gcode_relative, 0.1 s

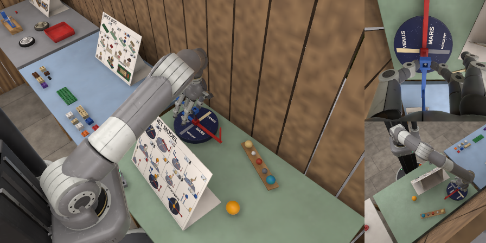R 543 459 890, -7 2 -100, -92 -38 6, 21, tips 0 -24 175, 30 95 177, 0 21 177, -30 94 176. Base. Camera 267 -456 1881, 15 65 -75, 94 -32 -9

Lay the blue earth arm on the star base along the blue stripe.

G91 G1 X0.1 Y0.1 Z-8.3 A0.0 B0.0 C0.0 S6.7
